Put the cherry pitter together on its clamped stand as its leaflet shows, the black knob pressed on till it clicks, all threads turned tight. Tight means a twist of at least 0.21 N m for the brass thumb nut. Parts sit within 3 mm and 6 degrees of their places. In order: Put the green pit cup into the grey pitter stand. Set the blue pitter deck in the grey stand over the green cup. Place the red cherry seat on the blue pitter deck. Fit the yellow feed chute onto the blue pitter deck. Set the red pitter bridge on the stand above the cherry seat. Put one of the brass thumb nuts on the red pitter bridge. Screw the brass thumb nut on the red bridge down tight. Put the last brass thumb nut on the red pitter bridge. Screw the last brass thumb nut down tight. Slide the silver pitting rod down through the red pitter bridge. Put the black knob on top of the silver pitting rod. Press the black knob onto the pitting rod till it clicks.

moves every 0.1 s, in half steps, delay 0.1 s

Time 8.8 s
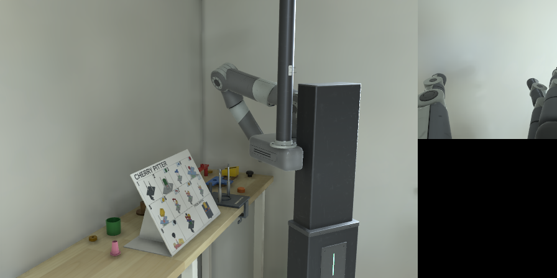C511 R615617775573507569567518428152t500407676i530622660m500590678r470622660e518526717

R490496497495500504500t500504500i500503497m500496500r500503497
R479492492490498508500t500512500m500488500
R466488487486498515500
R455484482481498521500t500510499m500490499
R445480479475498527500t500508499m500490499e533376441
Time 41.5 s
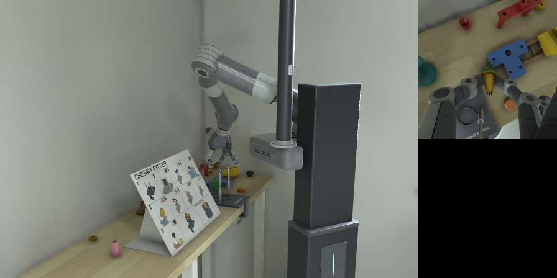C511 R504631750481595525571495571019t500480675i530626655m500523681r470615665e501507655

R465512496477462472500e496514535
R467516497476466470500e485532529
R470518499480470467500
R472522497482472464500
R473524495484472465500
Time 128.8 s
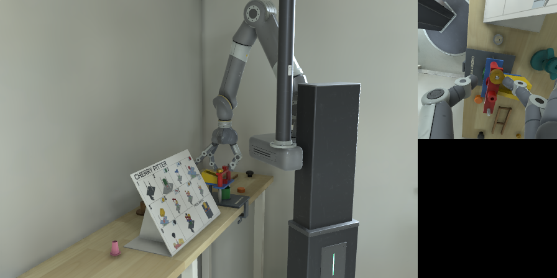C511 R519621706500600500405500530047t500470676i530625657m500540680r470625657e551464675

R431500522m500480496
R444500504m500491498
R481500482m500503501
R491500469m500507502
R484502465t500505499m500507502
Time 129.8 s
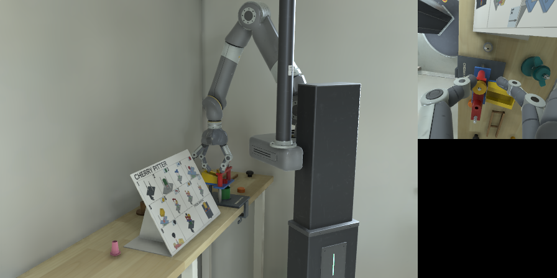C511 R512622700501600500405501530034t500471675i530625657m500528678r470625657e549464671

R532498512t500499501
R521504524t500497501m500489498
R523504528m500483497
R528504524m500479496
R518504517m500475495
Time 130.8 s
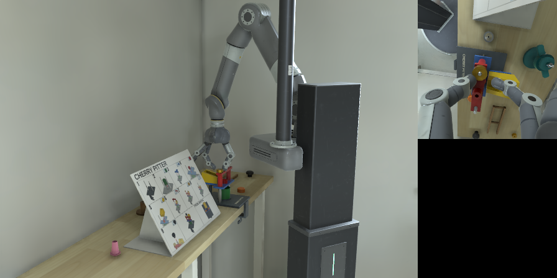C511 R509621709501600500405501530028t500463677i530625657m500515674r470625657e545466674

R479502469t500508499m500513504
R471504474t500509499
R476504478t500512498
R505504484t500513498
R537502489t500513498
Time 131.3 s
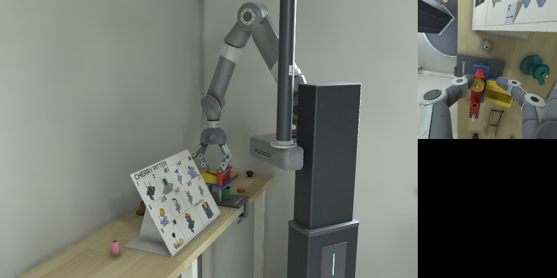C511 R506621701502600500405501530040t500465677i530625657m500528678r470625657e544466671

R540500507t500509498
R522500525t500501500
R507500523t500496501
Rt500495501
hold
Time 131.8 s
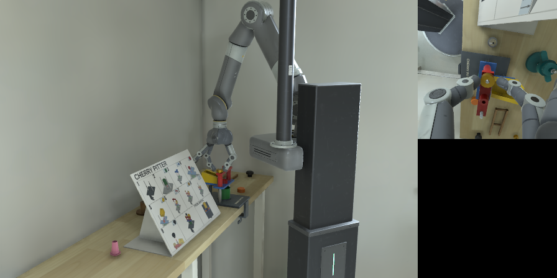C511 R512621704500600500405500530032t500473675i530625657m500528678r470625657e547465673

Rt500497500
hold
R500504500500484500500
R501508498500460500500
R501506498500450500500
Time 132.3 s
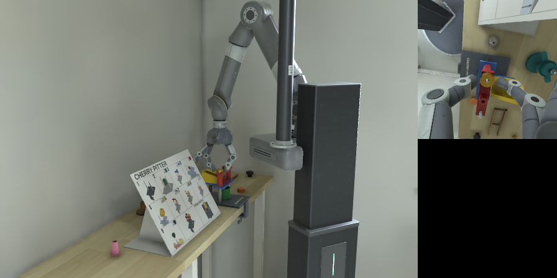C511 R513622704500600500402500521036t500469676i530625657m500528678r470625657e547465674

R500502500500448500500
R500500500500464500500
R500500500500486500500
hold
hold
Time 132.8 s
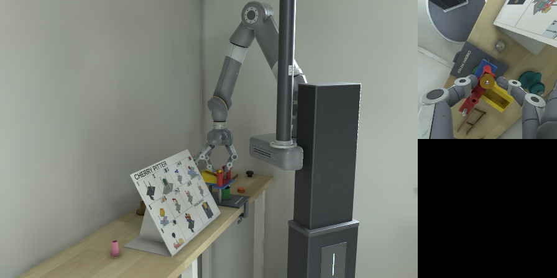C511 R512622704500600500401500488036t500469676i530625657m500528678r470625657e548465676

Rt500506500m500493500
Rm500495499
Rt500511497i500498502m500483494r500497503
Rt500503500i500500499m500495500r500501500
Rt500508498i500499501m500486496r500498502
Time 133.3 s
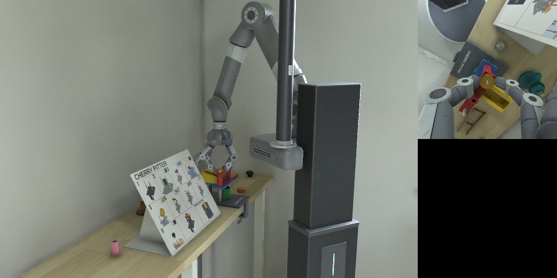C511 R512623704500600500401500489025t500474675i530624657m500522677r470624658e548465676

Rt500521492i500496503m500468486r500496503
Rt500533484i500494505m500452471r500492507
Rt500533483i500491507m500452470r500492507
Rt500534483i500492506m500451470r500493505
Ri500492506r500494504
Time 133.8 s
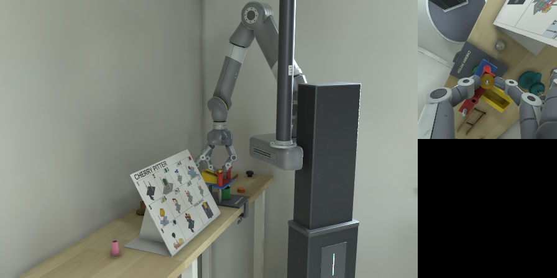C511 R512623704500600500401500489022t500476675i530614666m500521677r470613667e548465676

Rt500533484i500492505r500494504
Ri500492505r500494504
Ri500494504r500494504
R500498500500508500500i500493504
R502498501500528500500
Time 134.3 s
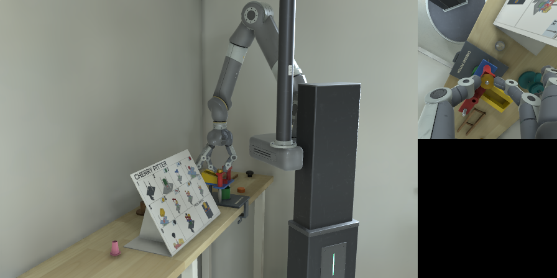C511 R512623704500600500400500491022t500476675i530604672m500521677r470605672e548465676

R502498501500548500500i500497501
R502498501500556500500i500498501
R502498501500556500500i500497501
R502498501500556500500
R502498501500550500500
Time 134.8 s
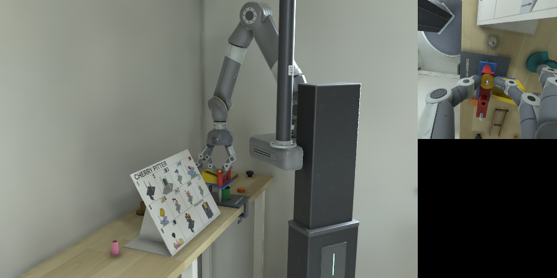C511 R512623704500600500408500540022t500476675i530598675m500521677r470604673e546466673

R502498501500528500500i500496501
hold
hold
Rt500522491i500501500m500465484
R502496501t500505498m500491497
Rt500499500m500501500
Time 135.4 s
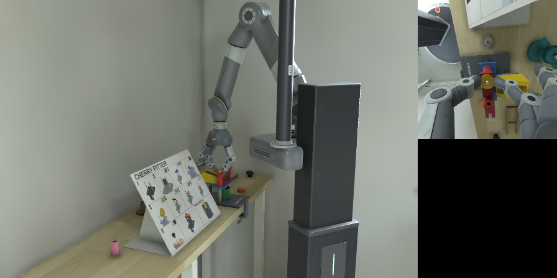C511 R512622704500600500414500551023t500476675i530595676m500522678r470604673e546466673

Rt500498500m500502500
Rt500497500m500502500
Rt500495500i500504498m500505499r500503498
Rt500492500i500516491m500508499r500511492
Rt500494501i500519489m500506500r500515489
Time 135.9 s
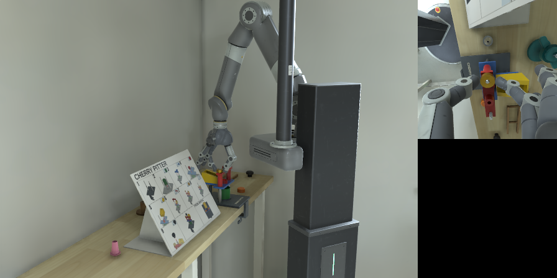C511 R513622704500600500414500551035t500470675i530600674m500528678r470607671e546465672

Ri500519488r500515489
Ri500514490r500511491
R500498500t500499500i500510492
R501484498r500503497
R500466500500502500500i500504497r500503497
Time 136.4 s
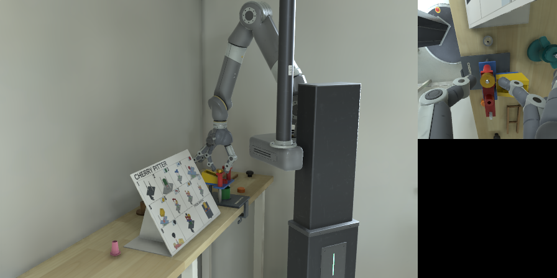C511 R512621704500600500414500551042t500466676i530623659m500532678r470620662e547465672

R496452514500516500500r500503497
R492448530497534501500r500503497
R486464547493550503500r500503497e504498500
R484486562494562506500i500502498r500503497
R481502570495568509500r500503497
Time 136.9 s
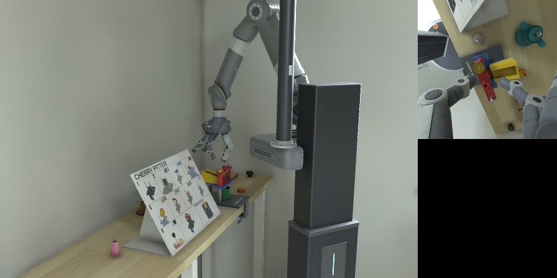C511 R510611714497600497439500579042t500466676i530623659m500532678r470618663e551463670

R484508574495568509500r500503497
R488512579497566510500r500504496
R489516584497566512500
R491518593501566514500r500506495
R493520601502566515500
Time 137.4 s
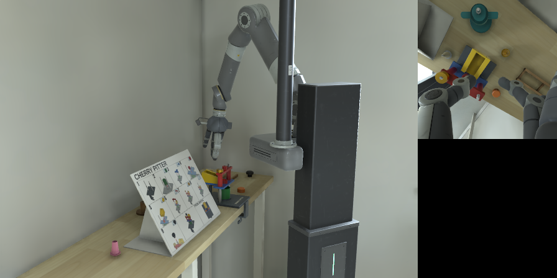C511 R506614737485599500500500600042t500466676i530623659m500532678r470616665e543469681

R495524606504564516500
R496528612505564515500r500505496
R496530616506562513500r500505496e466544545
R495530618507562511500r500505496e459550541
R493530617509560508500r500504496
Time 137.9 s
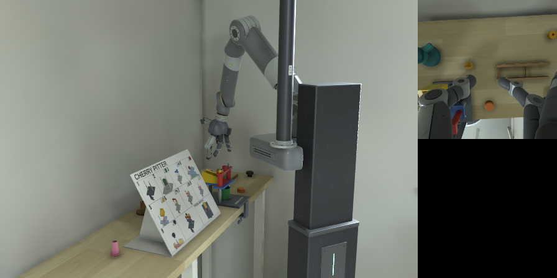C511 R504622769477596515558501581042t500466676i530623659m500532678r470622660e535481695

R493532617510558506500r500503497
R493534617509556505500
R491534616505556503500
R491532616503552499500
R491528616501550498500
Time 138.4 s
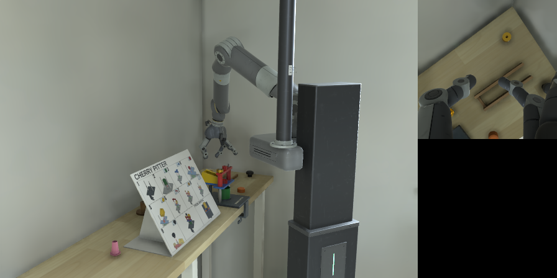C511 R503631802487595528592501539042t500466676i530623659m500532678r470624657e518505704

R490526603498544499500
R491524590497536498500
R493526582496532500500
R495538571496528500500
R497550559496522500500
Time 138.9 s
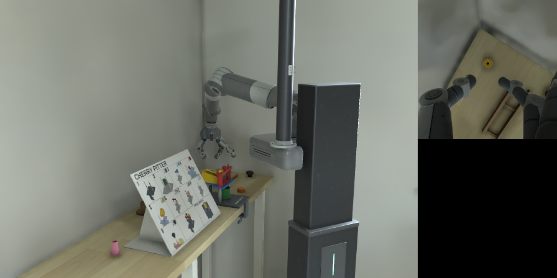C511 R501639827499597525600500504042t500466676i530623659m500532678r470624657e517536719

R498550534497512501500
R500538512
R498518499502500501500
R498504499
hold
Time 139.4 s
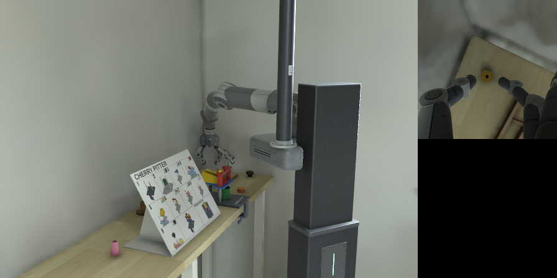C511 R500648831501597524600500498042t500466676i530623659m500532678r470624657e520547724

R502502501
hold
hold
R500512500
R500528500500502500500
R500538500
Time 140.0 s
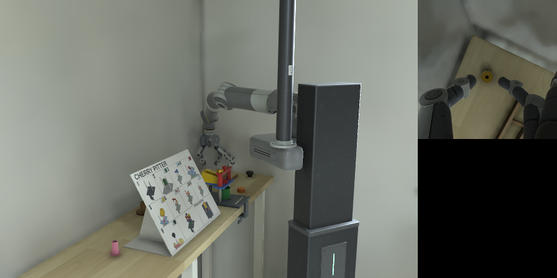C511 R500650831501597524600500498042t500466676i530623659m500532678r470624657e521549725

R500540500
R498534499
R500524500
R500514500
hold
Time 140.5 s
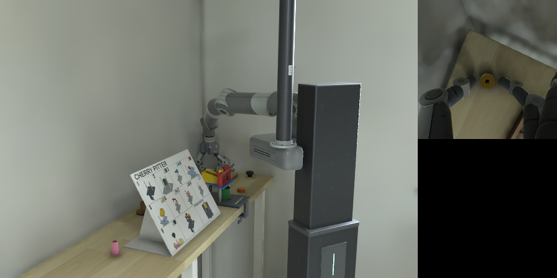C511 R500659831501597524600500497042t500466676i530623659m500532678r470624657e522554726

Rt500499500
Rm500501500
Rt500503500i500502498m500496500
Rt500511500m500488500
hold
Rt500511500m500489500
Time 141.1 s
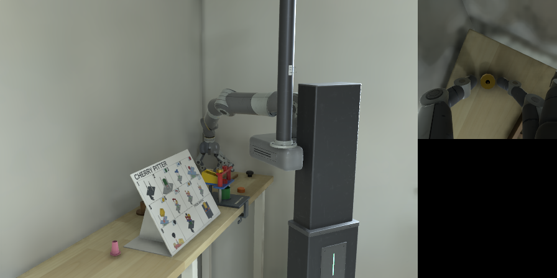C511 R500659831500597524600500497033t500470676i530622659m500526678r470624657e522554726

Rt500503500i500502498m500496499
Rt500506498i500499501m500490496r500495505
Rt500510496i500495504m500484493r500493506
Ri500492506m500483493r500493506
Rt500512496i500491507m500483494r500492506
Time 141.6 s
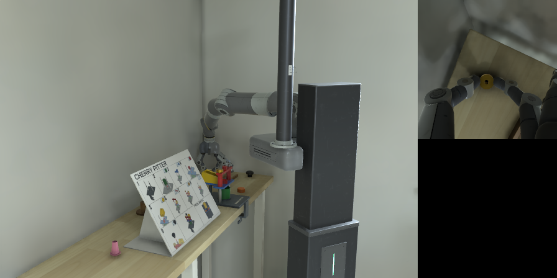C511 R500659831500597524600501497024t500474676i530617663m500521677r470619662e522554726

Ri500492506m500484495r500492506
Ri500492505r500492506
Ri500494504r500492505
Ri500495503r500492505
R504502500i500494504r500493504
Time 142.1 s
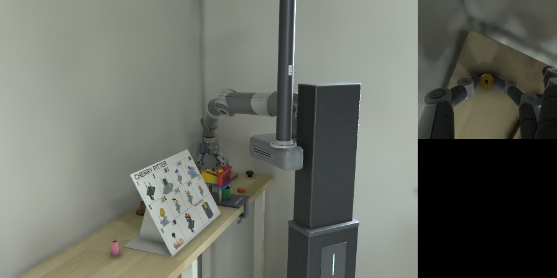C511 R500659831500597524600501497023t500474675i530607671m500521678r470607670e522554726

R504492500i500495503r500493504
R503480499
R501460494500496500500t500508498m500489497r500495503
R502448485500490500500t500505499i500499500m500493498r500496502
R507444465500472500500m500492497r500498501e475422469
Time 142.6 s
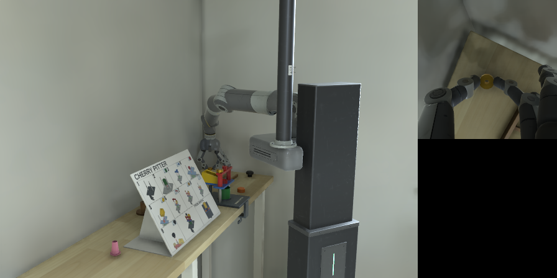C511 R501651830499597524600501501024t500474676i530601674m500521678r470599675e520546724

R512450444500456500500t500507498i500499500m500489496e479402462
R514458429498446499500t500509497i500497501m500488495r500499500e499388467
R518464420498436499500t500510497i500496502m500486495e517386475
R519468418498432499500t500511496i500496502m500485494r500499500e533392484
R518468420498432499500t500512496i500496502m500484494r500498501
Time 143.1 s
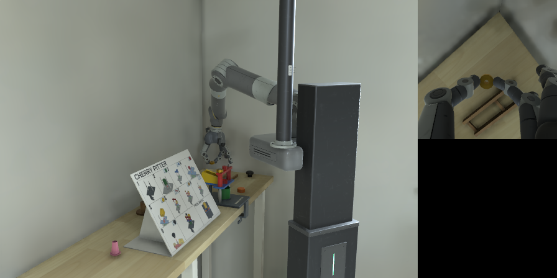C511 R504640810487597521585500553024t500474676i530597675m500521677r470597676e521516715

R518466422498430499500
R521466426498430499500
R520464428497432498500i500499500r500499500
R520464428496432500500
R518466427497430501500
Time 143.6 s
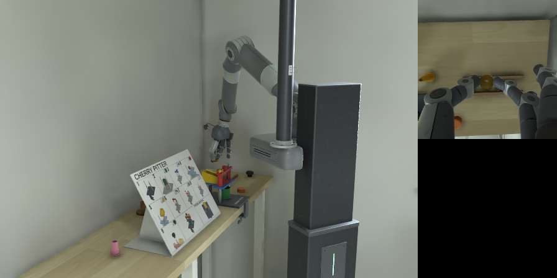C511 R509630788477597509534500594023t500474676i530594677m500521677r470594676e537493713

R520468428498430499500
R520468428497432498500
R518470427497432498500
R518472427497432498500e527468481
R518472427498432499500e522470478
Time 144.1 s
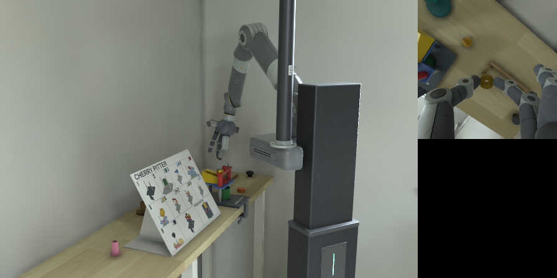C511 R514622767478597493468500595023t500474676i530594676m500521677r470595676e548481708

R518472427498430499500
R516472426497430498500
R518470427497432498500
R518470427497432498500
R516470426498432499500
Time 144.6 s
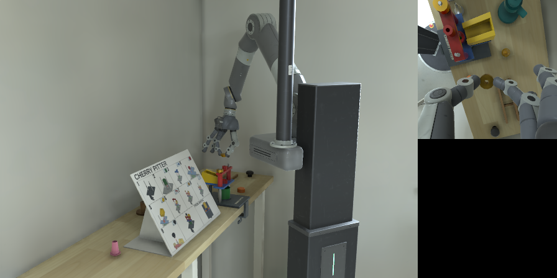C511 R519614745487597480416500554023t500474676i530594676m500521677r470595676e555472700

R515472428498432499500
R513490435499440497500
R510512448499452497500
R507528469498470499500
R504534489498488499500
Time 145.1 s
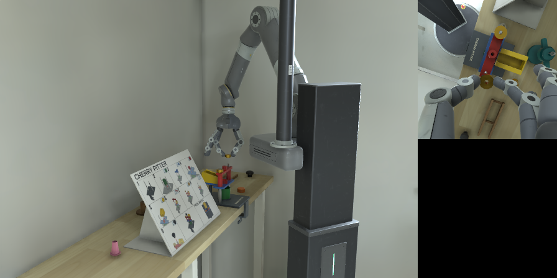C511 R522613729499597477400501506023t500474676i530594676m500521677r470595676e557468695

R503524499m500485495
Rt500508497m500491497r500499500
R499500502500500500500t500507498i500499500m500492498
R500500500t500505498i500501500m500494498r500501500
Ri500502499r500503499
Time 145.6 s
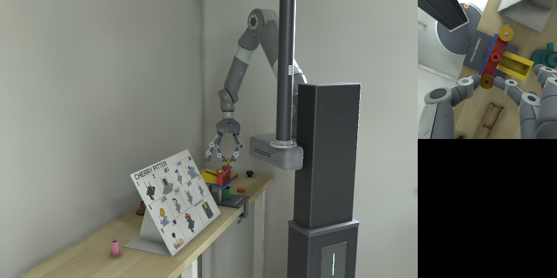C511 R522617729500597476400501505024t500474676i530594676m500522678r470594676e555470697

Ri500503499m500493498
Rr500502499
R500502500
R501508498501500498500
R501514498
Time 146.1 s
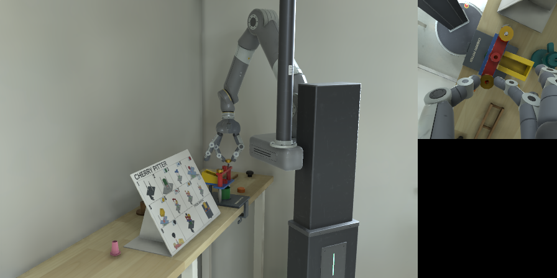C511 R522617729500597476400502505025t500474675i530597675m500522678r470597675e555470697

R500514500
R500514500502500501500
R500514500
R500510500
hold
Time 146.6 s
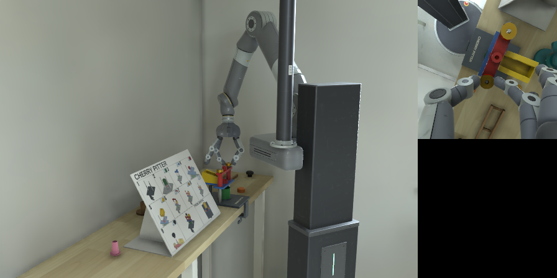C511 R522621729500597477400501505025t500474675i530597675m500522678r470597675e554472699

Rt500506498m500491497
Rt500508498i500499500m500490497r500499500
R500502500m500489497r500499501
R500500500t500503499m500495499
Rt500499500i500501500m500501500r500501500
R500500500t500498500m500502500
Rt500497500m500503500
R501500498509500501500t500496500m500504500
R503500495521500501500
R504500493528500500500t500499500i500510494m500504500r500510494
R501500494531500500500i500517490r500517490
